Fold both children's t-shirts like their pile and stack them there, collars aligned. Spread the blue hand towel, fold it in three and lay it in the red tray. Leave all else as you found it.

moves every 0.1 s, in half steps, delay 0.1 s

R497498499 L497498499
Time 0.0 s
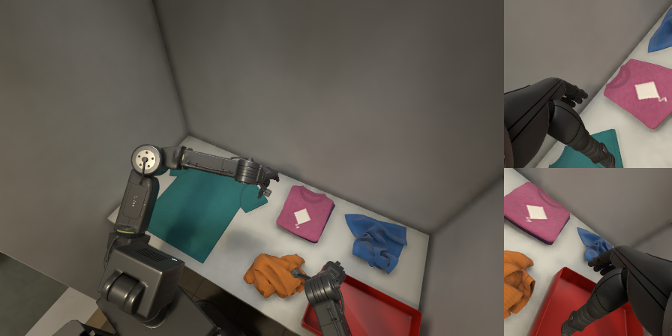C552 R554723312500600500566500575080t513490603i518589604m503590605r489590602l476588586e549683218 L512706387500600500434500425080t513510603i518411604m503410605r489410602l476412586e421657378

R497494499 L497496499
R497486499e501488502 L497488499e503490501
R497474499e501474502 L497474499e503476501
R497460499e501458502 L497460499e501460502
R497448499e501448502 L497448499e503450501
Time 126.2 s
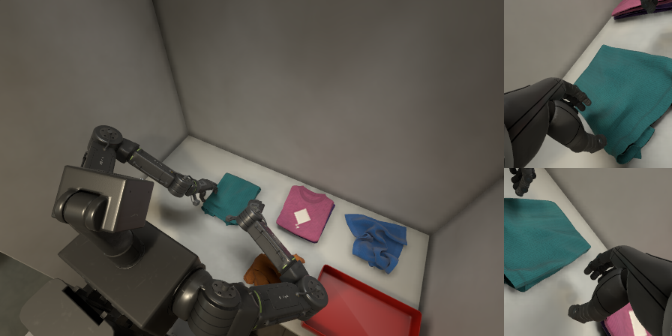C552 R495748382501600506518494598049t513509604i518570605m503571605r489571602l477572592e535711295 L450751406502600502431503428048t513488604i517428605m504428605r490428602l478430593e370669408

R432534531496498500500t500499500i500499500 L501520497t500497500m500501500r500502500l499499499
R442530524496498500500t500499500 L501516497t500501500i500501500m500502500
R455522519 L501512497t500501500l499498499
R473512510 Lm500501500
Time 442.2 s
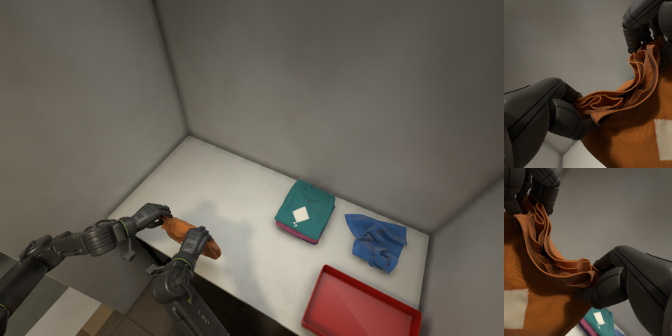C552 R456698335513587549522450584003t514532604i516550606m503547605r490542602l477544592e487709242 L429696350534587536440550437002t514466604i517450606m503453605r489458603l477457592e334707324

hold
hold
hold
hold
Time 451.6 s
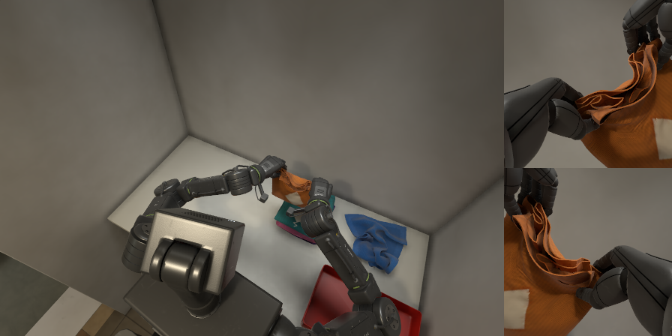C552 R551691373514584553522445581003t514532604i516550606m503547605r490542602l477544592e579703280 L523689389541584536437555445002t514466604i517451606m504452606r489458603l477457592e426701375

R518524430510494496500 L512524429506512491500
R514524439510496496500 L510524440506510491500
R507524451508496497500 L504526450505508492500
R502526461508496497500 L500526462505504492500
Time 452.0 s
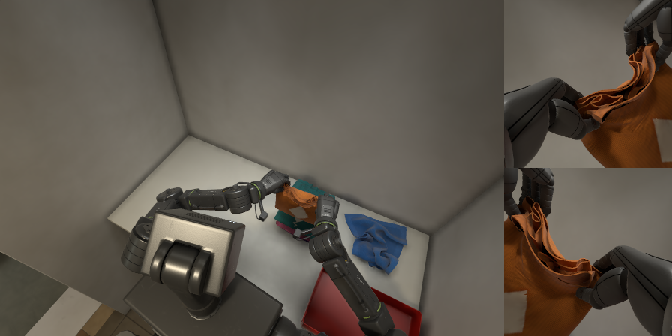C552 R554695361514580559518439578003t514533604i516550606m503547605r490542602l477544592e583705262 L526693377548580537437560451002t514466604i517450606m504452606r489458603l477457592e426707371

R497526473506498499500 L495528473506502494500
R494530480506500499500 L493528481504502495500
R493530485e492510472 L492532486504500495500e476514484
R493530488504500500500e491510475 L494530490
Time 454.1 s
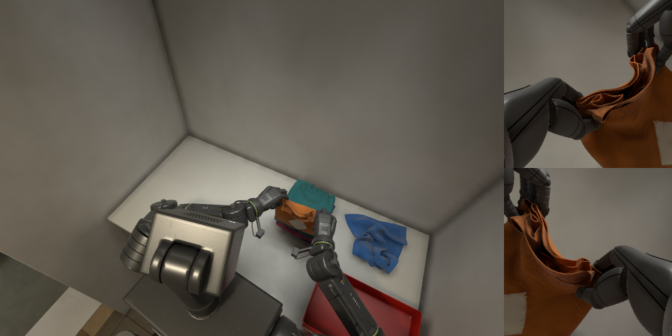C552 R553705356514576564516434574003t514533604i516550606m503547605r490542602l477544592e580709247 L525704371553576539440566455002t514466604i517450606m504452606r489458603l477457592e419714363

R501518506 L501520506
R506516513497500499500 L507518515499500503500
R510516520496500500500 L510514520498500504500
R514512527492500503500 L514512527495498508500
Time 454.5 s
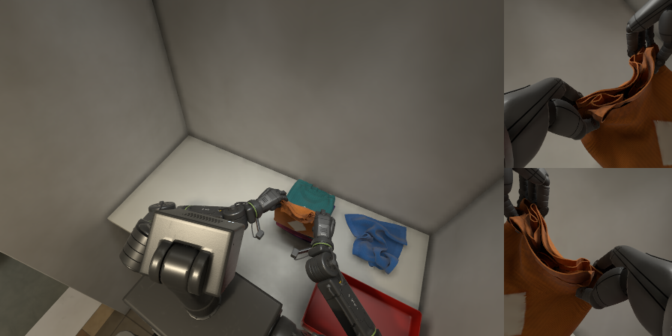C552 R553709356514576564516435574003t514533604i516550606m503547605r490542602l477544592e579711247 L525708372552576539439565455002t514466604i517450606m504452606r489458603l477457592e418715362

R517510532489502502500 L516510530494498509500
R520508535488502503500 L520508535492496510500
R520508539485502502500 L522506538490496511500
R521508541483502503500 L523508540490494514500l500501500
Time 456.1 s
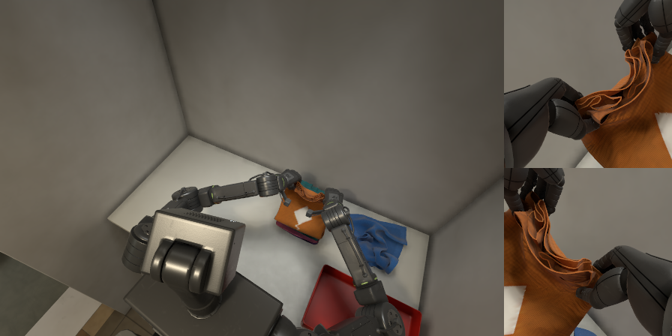C552 R568724384507595530523469592003t514533604i516550606m503547605r490542602l477544592e580703277 L540722400523595521431531435002t514466604i517451606m504453606r489458603l477458592e440707371

R518538533488500503500 L518540533490496511500
R516540530488500503500 L517542532492498510500
R516538530488500503500 L516542530492498510500
R515536528488500503500 L515540528491498508500
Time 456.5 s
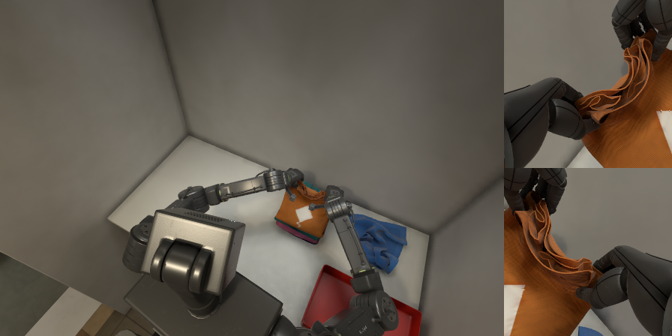C552 R571731390505597522523477595003t514533604i516550606m503547605r490542602l477544592e578702284 L543729406516597515430522432002t514466604i517451606m504453606r489458603l477458592e446705371

R514536527488500503500 L514538527491498508500
R513536525489500502500 L513536525491498508500
R512536523489502502500 L512536523494496509500
R510536520489500502500 L510534520494496509500
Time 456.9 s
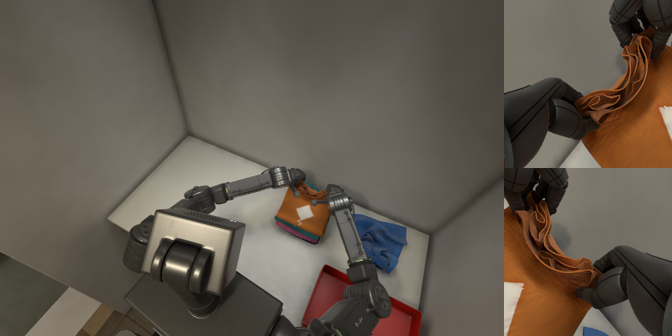C552 R574736394503599515524484596003t514533604i516550606m503547605r490542602l477544592e575701290 L546736410511599511430516430002t514466604i517451606m504453606r489458603l477458592e452704371

R509532518489500502500 L509532518493498507500
R508528516489500502500 L508528516493500507500
R506524513489500502500 L508524514493500507500
R505518511491500501500 L506518510494500506500
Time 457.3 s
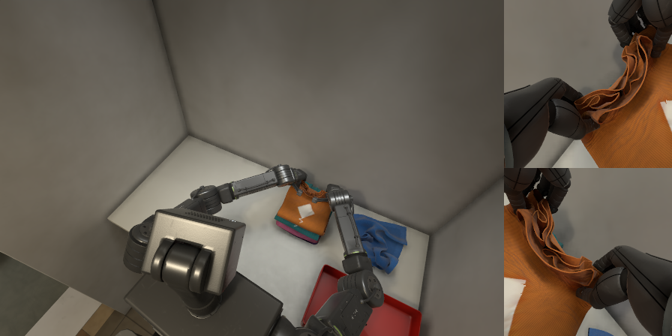C552 R576743398501600508524492597003t515533604i516550606m503547605r490542602l477544592e571700296 L548743414506600505430508429002t514466604i517451606m504453606r489458603l477458592e457703370

R503512505 L503512505496500505500
R501506502497500499500 L499506503
hold
R499500498
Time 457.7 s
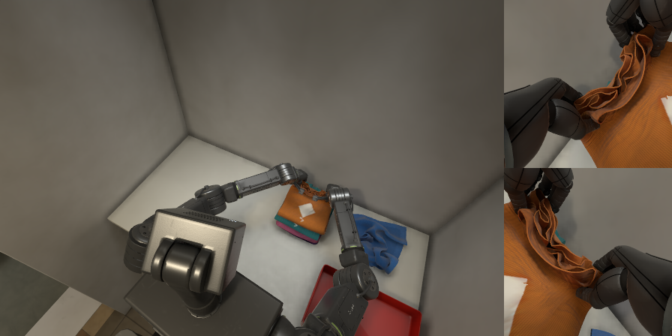C552 R577746400501600504524496597003t515533604i516550606m503547605r490542602l477544592e569698300 L549746416503600502430504428002t514466604i517451606m504453606r489458603l477458592e461701369

hold
hold
hold
hold
hold
hold
hold
hold
L499498498
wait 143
R499498498
R500498500t500514494i501489496m501496498r500502500l500502500 L500498500t500485494i500511496m500505497r500499500l500498500
R501496502t499503498i501496498m501501499r500506500l499506500 L501498502t499497498i500503498m500500498r500493500l499494500
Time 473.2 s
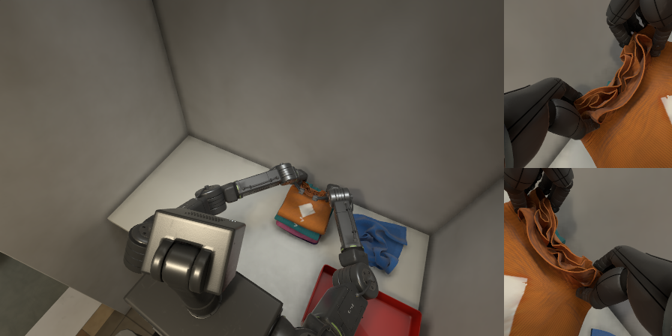C552 R577747400501600504524496597003t515533604i516550606m503547605r490542602l477544592e568698300 L549746416503600502430504428002t514466604i517451606m504453606r489458603l477458592e461701369

R502496503t498497500i501500499m500503500r500507500l500506500 L502496503t498503500i500500499m500498499r500494499l500492500
R500496504t497491501i500506500m500508500r500510500l500508500 L500496504t498510500i500494499m500492500r501491499l500487500
R501496506t497494501i500503500m500504500r500506500 L501494506t498507501i500498500m500496501r500495500l500494500
R501496506t498489500i500508500m500507500r500509500l500507500 L501494506t498511500i500493500m500493500r500491500l500493500
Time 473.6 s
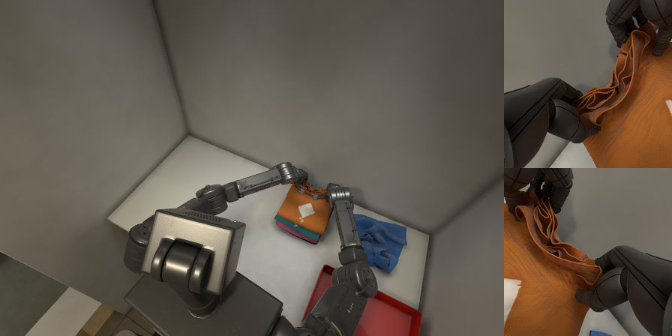C552 R577746401501600504524496597014t513527604i518553605m503553605r490552602l476552592e568698301 L549746417502600502430503428013t513473604i518447605m503448605r490450602l477447592e462700369

R503494505t500497500i500502500m500502500r500503500 L504494507t500504500i500498500m500498500r500495500
R503496505t500494500i500506500m500506500r500507500l501508500 L504494507t500507500i500493500m500493500r500491500l500492500
R504494507t501499500i500502500m500502500r500503500l501505500 L504494507t501501500i500498500m500497500r500497500l500496500
R504494507t500493500i500507500m500507500r500508500l500508500 L503496508t500506500i500493500m500493500r500493500l500493500
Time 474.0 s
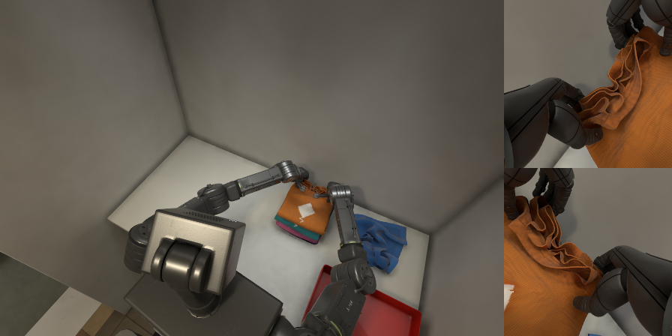C552 R578746402501600504524496597026t512520604i518559605m503558605r490559602l477560592e567697303 L550745418503600502430503428026t512480604i518442605m503442605r489441602l477440592e463699369

R504492507t500498500i500501500m500502500r500502500l500502500 L503494508t500501500i500498500m500498500r500498500l500498500
R503492508t500494500i500506500m500506500r500506500l500506500 L503494508t500506500i500494500m500494500r500494500l500494500
R503492508t500498500i500501500m500502500r500501500l500502500 L504492507t500502500i500498500m500498500r500498500l500498500
R503494505t500493500i500507500m500507500r500507500l500506500 L503492505t500507500i500493500m500493500r500493500l500493500
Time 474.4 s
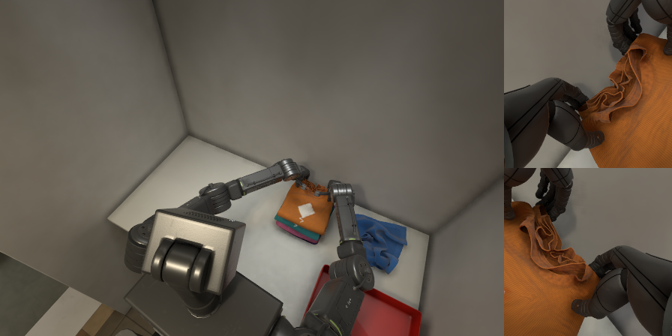C552 R579745404501600504524496597036t512515604i518564605m503564605r490564602l477566592e566695305 L551744420502600502430503428035t512485604i518436605m503436605r489436602l476434592e465698369

R502494503t500491500i500509500m500509500r500509500l500508500 L502494503t500509500i500491500m500491500r500491500l501493500
Ri500508500 L501496502
Rr500504500
Rl500501500 Ll500498500
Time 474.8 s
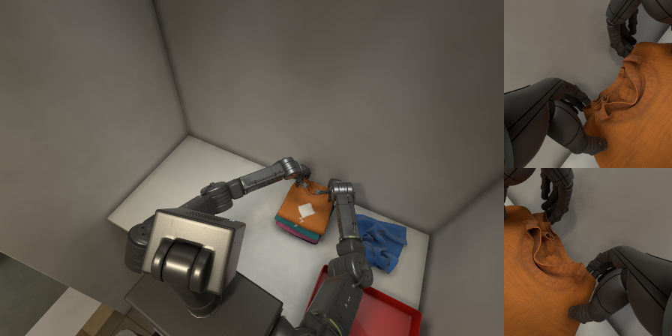C552 R580744405501600504524496597052t512507605i518572606m503572605r490572602l477574592e565694306 L552744421503600502430503428051t512492604i518428605m503428605r489428602l477427592e467697369

hold
hold
hold
hold
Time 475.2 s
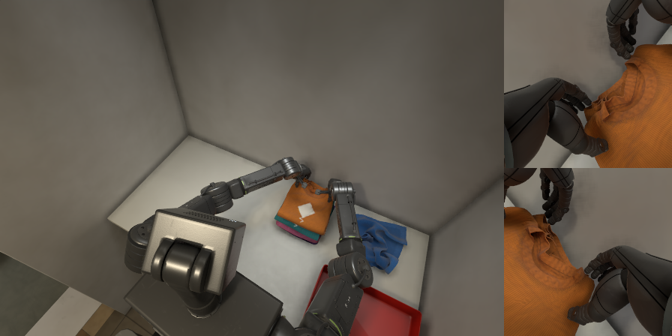C552 R580744405501600504524496597055t512506604i518573606m503573605r490573602l477575592e565694306 L552744421503600502430504428054t512494604i518427605m503427605r489427602l477426592e467697369

hold
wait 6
R498494497 L496492498
R498488497 L496486498
R498478497 L496478498502500499500
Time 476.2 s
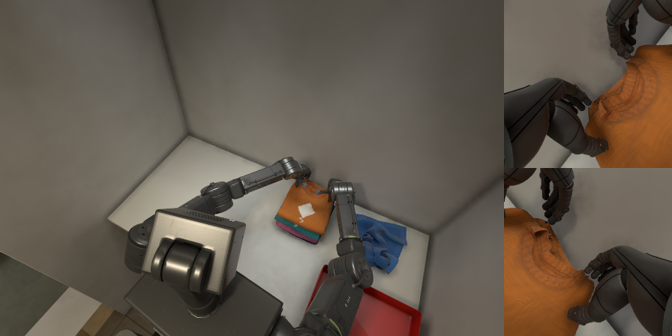C552 R580744405501600504524496597055t512506604i518573606m503573605r490573602l477575592e565694306 L552743421502600502430503428054t512494604i518427605m503427605r489427602l477426592e467697369

R497470495502500499500 L498470497
R494462494504500500500 L496464498503498498500
R492456491508500497500 L491458496504498495500i500501500m500501500r500501500e486492516
R484448482512498497500 L481452496506494494500
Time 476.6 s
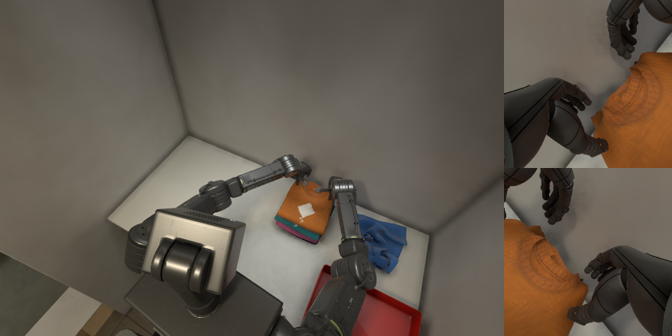C552 R579739405502600505524495597055t512506604i518573606m503573605r490573602l477575592e567693305 L552738421503600504431505428054t512494604i518427605m503427605r489427602l477426592e465696370

R473442472517496497500e539510452 L470446493507492493500t500499500m500501500l500501500
R464442461521496496500 L458450493509488492500i500501500l499499499
R459448457523494495500 L451458493509486492500r500501500l500500499
R458458460521494496500 L446472496507486493500t500499500m500501500
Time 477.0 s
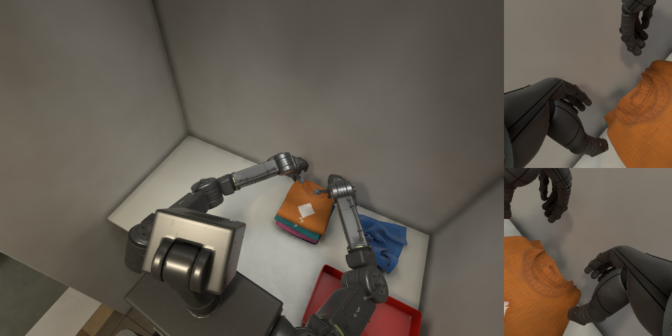C552 R576731401504599514522486596055t512506604i518573606m503573605r490573602l477575592e573695297 L548731421507599508434511426053t512494604i518428605m503428605r489427602l477428593e458697373

R459468464517494497500 L444482502506488494500m500501500r500501500l500499499
R460474466515496498500 L440490507507488496500t500494500i500503500m500501500
R459478469515496498500 L435494510505488497500t500499500i500501500m500501500r500501500l499497499
R459480469515496498500 L429494511505488497500i500501500m500501500l499498499
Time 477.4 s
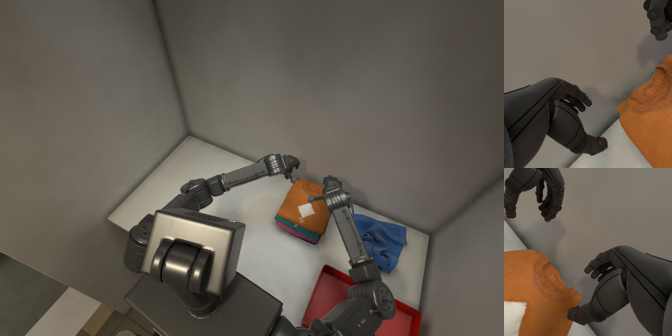C552 R568724395506596526519473594055t512506604i518573606m503573605r490573602l477575592e577699289 L537727421510599514441517421049t513491604i518430605m503429605r489428602l478430593e448700375

R458480470515494498500 L424494514505488497500t500501500m500501500r500501500
R456480471515494498500 L417494519505488497500m500501500
R455482469513494499500 L414496521505488497500t500499500r500501500l499497499e427498503
R456484471513496499500 L407496525505488497500i500501500m500501500l499499499
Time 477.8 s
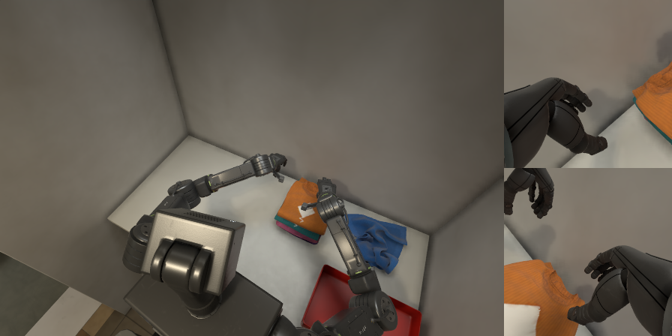C552 R561720390506593535515464592055t512506604i518573606m503573605r490573602l477575592e578703283 L524726424511598517448521417049t512491604i518430605m503430605r489429602l478431593e437702375

R454486472513496499500 L404496527505490497500r500501500l499496499
R453488473511496498500 L399496530503490498500m500501500l499498499
R450488472511496498500 L394496533503488498500t500499500r500501500l499496498
R450490472511496498500e493516485 L388498537502488499500i500501500m500501500l500499499
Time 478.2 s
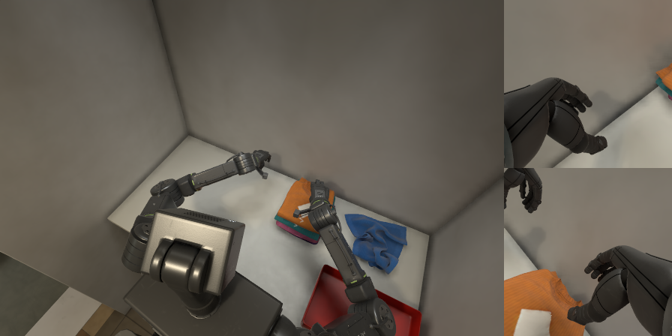C552 R553718386506591542513458590055t512506604i518573606m503573605r490573602l477575592e577706279 L508726429512597521453524415047t512491604i518431605m503431605r490430602l477431593e422701375

R449492475511496498500 L383498540503488501500r500501500l500496498
R449494475509496499500 L379498540503488501500t500495500i500503500m500502500l499499498
R449496475507496500500 L377496544503488501500t500499500i500501500m500501500
R456498478506496501500 L391496537502490499500l499499499
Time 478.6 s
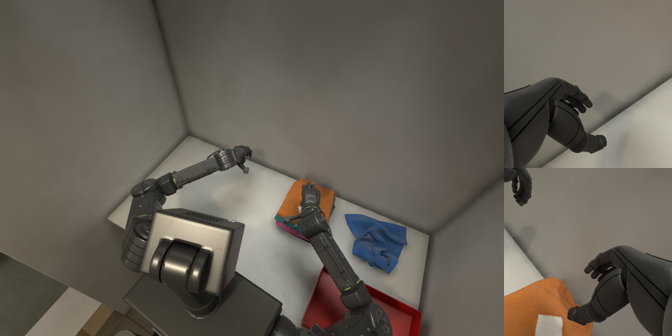C552 R545717382506588547510452587055t512506604i518573606m503573605r490573602l477575592e575709277 L487726437511597523460525412043t513488604i518433605m503432605r490431602l477431593e407698372

R466498483504496500500 L415496530500492500500l500499500e446468489
R479498489 L450498517t500501500
L476498508
hold
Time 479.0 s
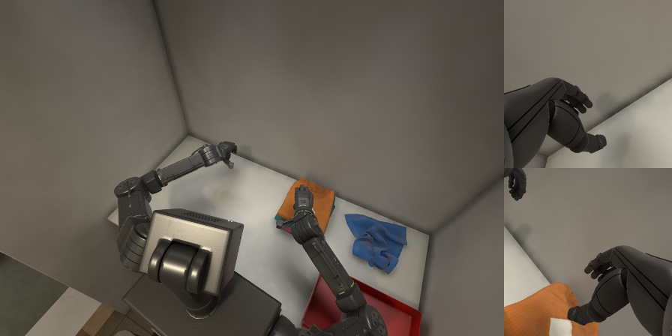C552 R539716380505587550509450586055t512506604i518573606m503573605r490573602l477575592e573712276 L474725442510597524464526410044t512489604i518432605m503432605r490431602l477430592e397692370

hold
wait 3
R503500498 L502498496
hold
hold
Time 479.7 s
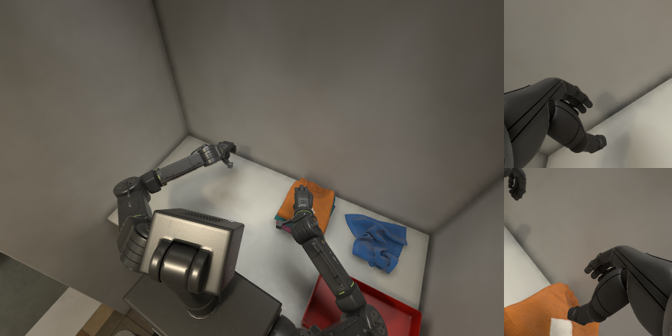C552 R539717380505587550509450586055t512506604i518573606m503573605r490573602l477575592e573712276 L473725442510597524464526410044t512489604i518432605m503432605r490431602l477430592e396692370

hold
hold
L501498497 B500500497
B499499489
B498497477
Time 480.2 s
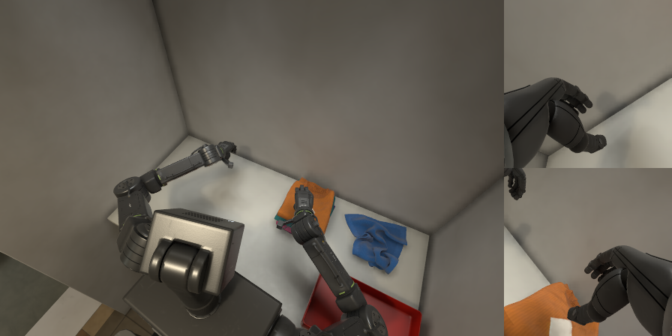C552 R539717380506587550509450586055t512506604i518573606m503573605r490573602l477575592e573712276 L474725442510597524463526410044t512489604i518432605m503432605r490431602l477430592e396692370

B497496465
B496495454
B495494444
B495493435
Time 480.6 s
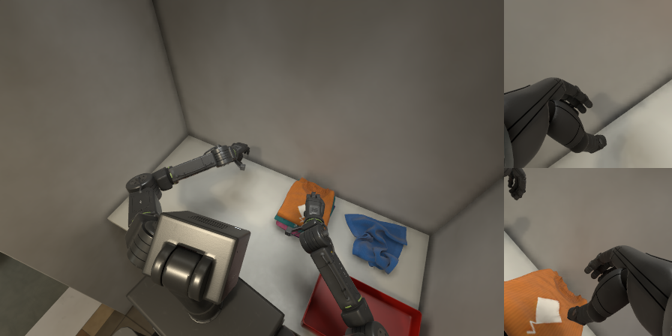C552 R550717371510587549517450585055t512506604i518573606m503573605r490573602l477575592e574712263 L491725439512597522455526414044t512489604i518432605m503432605r490431602l477430592e407692375

B494493429
B494493424
B493492422
B493492421
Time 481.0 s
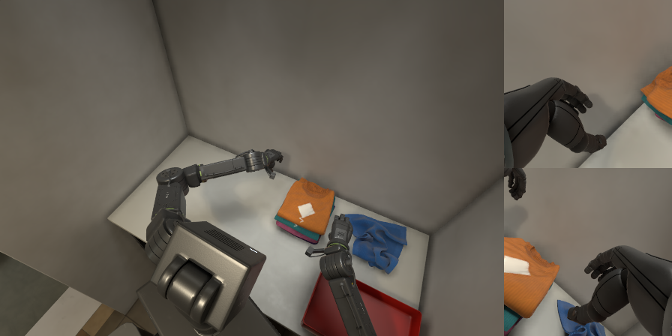C552 R571717348520587546534450580055t512506604i518573606m503573605r490573602l477575592e572712238 L527725427516597520438525425044t512489604i518432605m503432605r490431602l477430592e432692381

B493492422
B494493425
B495493431
B495494439
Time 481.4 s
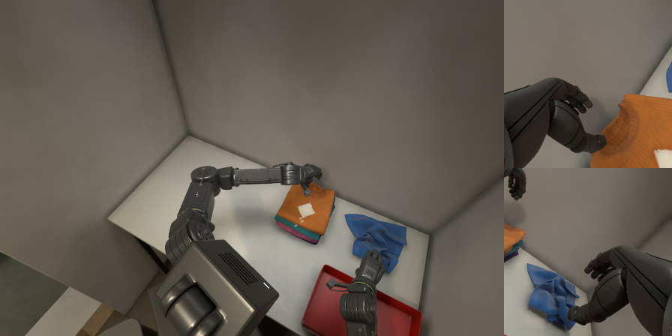C552 R588717317530587540551450570055t512506604i518573606m503573605r490573602l477575592e564712211 L563725404520597515423525442044t512489604i518432605m503432605r490431602l477430592e460692382

B496494448
B496495457
B497497468
B498498480
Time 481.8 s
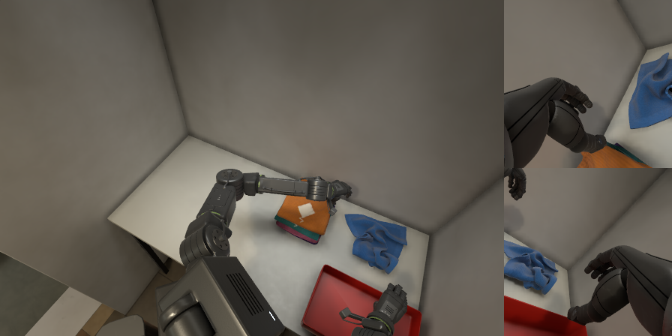C552 R595717294536587535562450561055t512506604i518573606m503573605r490573602l477575592e554712193 L585725384522597512415525455044t512489604i518432605m503432605r490431602l477430592e479692379

hold
hold
hold
hold
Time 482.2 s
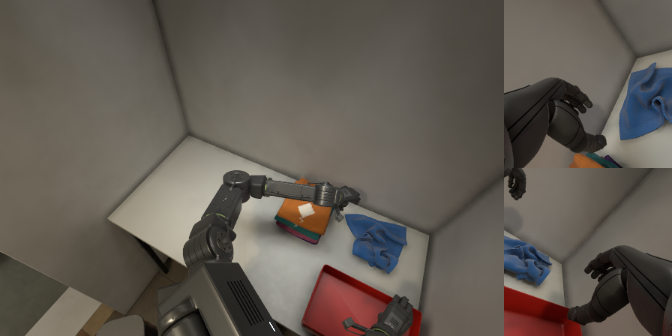C552 R596717289537587533564450558055t512506604i518573606m503573605r490573602l477575592e552712189 L589725380523597511413525458044t512489604i518432605m503432605r490431602l477430592e483692378

hold
hold
L501498494 B500500501
L505498492500502500500 B500500503
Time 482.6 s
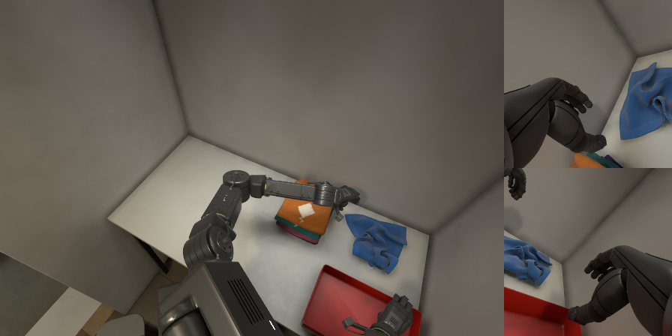C552 R596717290537587533564450558055t512506604i518573606m503573605r490573602l477575592e552712189 L589725380523597511413526458044t512489604i518432605m503432605r490431602l477430592e483692378

L510498486 B501500507
L515498479500504500500 B501499510
L522498472500506500500 B501499514
L527498464500508500500 B501499516
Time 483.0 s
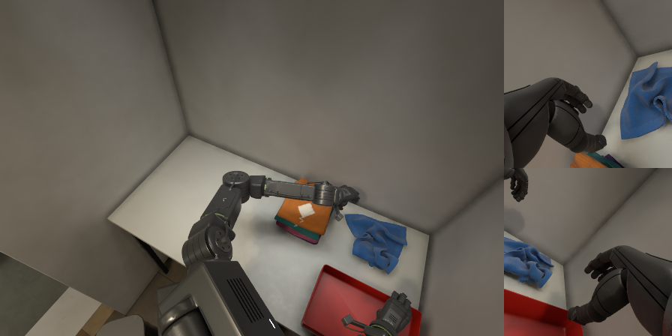C552 R596717292537587534563450560055t512506604i518573606m503573605r490573602l477575592e553712191 L588725380523597511413525457044t512489604i518432605m503432605r490431602l477430592e483693377

L532496461502510499500 B502500518
L535498457500510500500 B502499520
L538498455500510500500 B502499522
L540498451500510500500 B502499523
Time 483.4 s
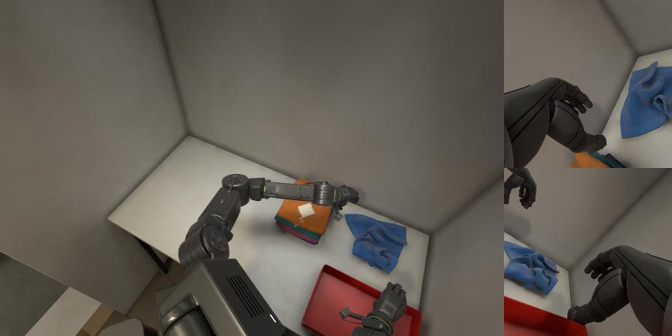C552 R594717298535587536560450563055t512506604i518573606m503573605r490573602l477575592e557712195 L588725380523597511413525457044t512489604i518432605m503432605r490431602l477430592e483695376

L540498451502512499500 B503499523
L540498454502512499500 B502499522
L538498455500512500500 B502499521
L536498456499510498500 B502500520
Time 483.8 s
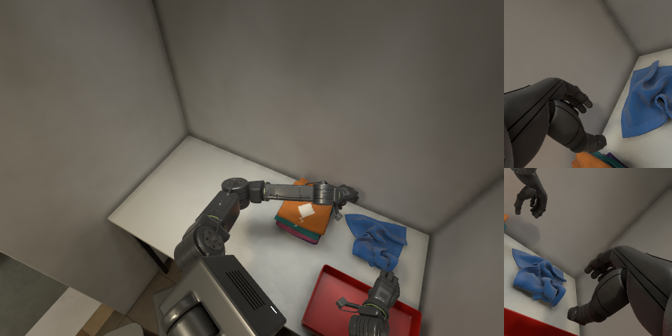C552 R592717307532587538555450567055t512506604i518573606m503573605r490573602l477575592e562712201 L588725381523597512413525457044t512489604i518432605m503432605r490431602l477430592e483697374

L533496458499508498500 B502500518
L528498466500508500500 B501499515
L524498471500506500500 B501499512
L517498475500506500500 B501499510
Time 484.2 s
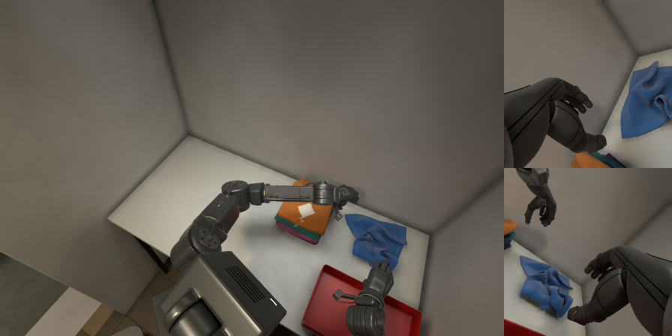C552 R590717313530587540552450570055t512506604i518573606m503573605r490573602l477575592e565712207 L588725381523597511413525457044t512489604i518432605m503432605r490431602l477430592e483699372

L511498484 B501500506
L505498490
L501498494
hold
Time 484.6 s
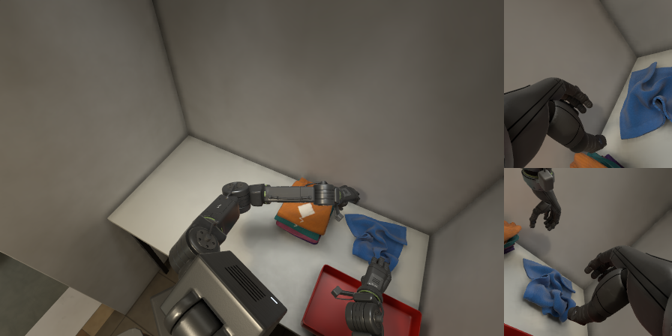C552 R589717315529587540550450571055t512506604i518573606m503573605r490573602l477575592e567712208 L589725380523597511413525457044t512489604i518432605m503432605r490431602l477430592e483699371

hold
R505506511497500502500t500502500r500499500l500499500 L504502500499502503500r500501500l500501500
R513514525490500506500t501507500i500497500m500498500r500497500l500497500 L512508504498506504500t500499500i500501500m500501500r500502500
R522526547484498512500t500501500i500501500m501500500 L521514508497512507500
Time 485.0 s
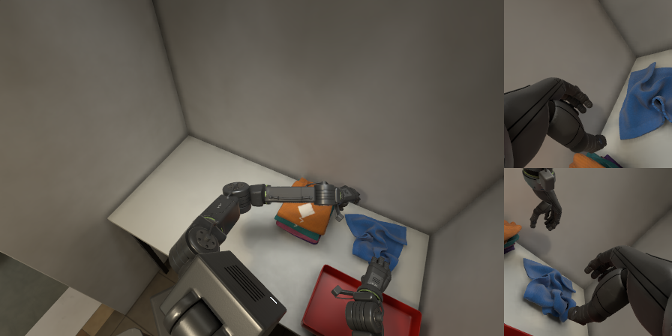C552 R589717316529587539551451571054t512506604i518573606m503573605r490573602l477574592e567712209 L589726380522597510413524458044t512489604i518432605m503432605r490432602l477430592e484699371

R531536561479498515500t500507500i500496500m500497500r500497500l500497500 L529520513496514509500r500502500
R536540572477498517500t500501500i500498500 L535522514496516512500t500495500i500503500m500502500l500501500
R537542574476498518500t500503500i500499500m500499500r500497500l500497500 L536522513496518512500t500498500i500502500
R537542574476498518500t501510499i500495500m500497500r500497500 L535522511496518512500t500496500i500503500r500501500l500502500
